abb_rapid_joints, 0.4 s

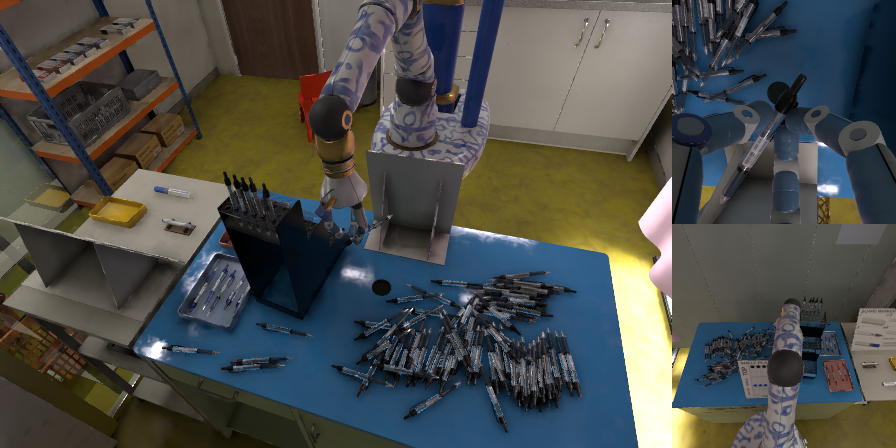R joints 1 27 -2 86 13 60 110, 595 23 247, 15 17 -97, -46 -86 -22, 8, tips 0 -17 147, 7 6 147, -6 6 146. Torso joints 540. Base. Camera 1076 251 858, -60 -33 -73, -41 91 -7
MoveAbsJ [0.6,27.0,-2.4,85.9,13.2,59.5,109.9], vmax, fine, tool0;
g_MoveTo 7.5;
Set_thumb [0.0,-17.5,146.9];
Set_index [7.1,6.1,146.8];
Set_middle [-6.4,5.6,146.1];
Set_torso [539.9];
Set_base [0.0,0.0,0.0];

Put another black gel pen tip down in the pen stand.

MoveAbsJ [12.8,20.4,4.1,81.3,27.1,66.5,83.3], vmax, fine, tool0;
g_MoveTo 0.4;
Set_thumb [0.0,-11.0,144.2];
Set_index [0.5,-0.1,142.3];
Set_middle [-1.1,0.8,142.6];
Set_base [0.0,-0.2,0.0];
